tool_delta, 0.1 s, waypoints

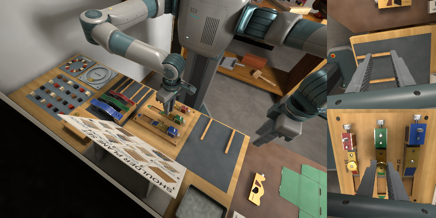R 44 575 402, 0 100 0, -65 0 -76, 21. L 363 480 224, 0 100 0, -53 0 -85, 40. Base. Camera 649, 3 81 58, 100 -3 0

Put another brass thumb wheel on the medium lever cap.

R500500512500500494479 L500500500500500500500 B500500500
